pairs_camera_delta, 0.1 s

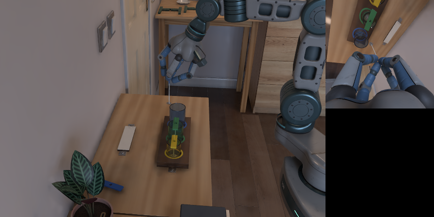R 25 -109 1119, -42 68 60, -83 -55 5, 19, tips 0 -19 158, 8 0 157, 0 19 157, -8 0 156. Base. Camera 714, 0 -86 -52

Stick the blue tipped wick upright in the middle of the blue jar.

position x=+28 y=-6 z=+16 rotation rx=-0.2 ry=+2.8 rz=+1.2 grip=+1 thumb thumb_x=+0 thumb_y=+0 thumb_z=+0 index index_x=-11 index_y=+0 index_z=-6 middle middle_x=+0 middle_y=+0 middle_z=+0 ring ring_x=+10 ring_y=+0 ring_z=-6 | base forward=+0 left=+0 turn_left=+0.0
